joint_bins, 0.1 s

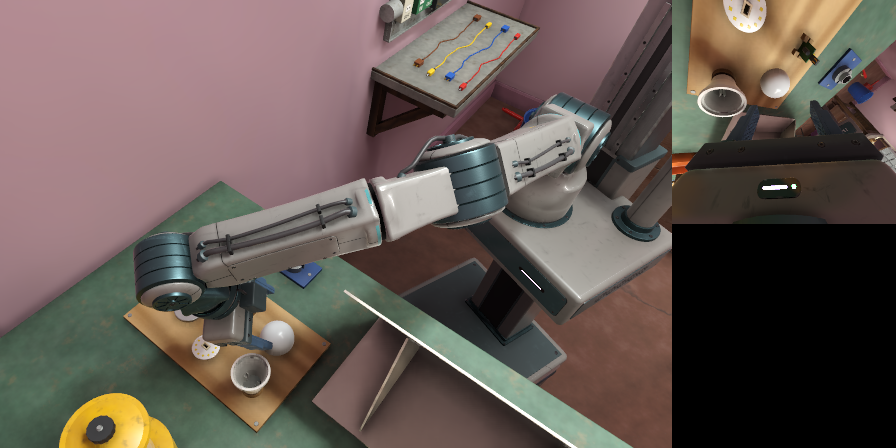R joints -17 70 -48 47 37 105 15, 647 2 97, -50 -1 -87, -46 -84 27, 74. Torso joints 494. Camera 791 343 738, -39 -53 -75, -85 51 9

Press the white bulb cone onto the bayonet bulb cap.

125 124 129 134 128 120 119 171 128
